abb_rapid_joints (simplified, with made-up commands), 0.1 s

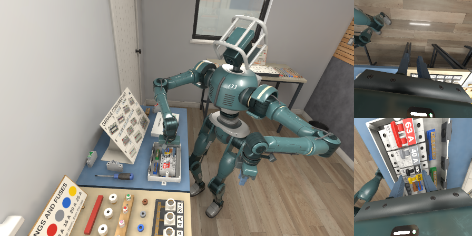R joints 85 11 -99 79 -93 79 18, 483 -4 76, 0 0 -100, 76 -65 0, 44. L joints 86 78 -80 111 -89 96 -17, 394 381 197, 0 1 -100, 77 64 0, 22. Torso joints 450. Base. Camera 949 566 847, -54 -61 -58, -77 63 6
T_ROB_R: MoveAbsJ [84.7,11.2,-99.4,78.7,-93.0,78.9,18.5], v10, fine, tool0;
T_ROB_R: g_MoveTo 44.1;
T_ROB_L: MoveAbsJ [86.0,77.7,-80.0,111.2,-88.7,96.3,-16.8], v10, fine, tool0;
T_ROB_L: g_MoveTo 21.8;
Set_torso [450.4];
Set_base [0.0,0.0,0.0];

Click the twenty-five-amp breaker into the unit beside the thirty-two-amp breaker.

T_ROB_R: MoveAbsJ [84.4,11.2,-99.6,78.7,-93.3,78.6,18.5], v20, fine, tool0;
T_ROB_R: g_MoveTo 34.1;
Set_base [0.0,0.1,0.0];
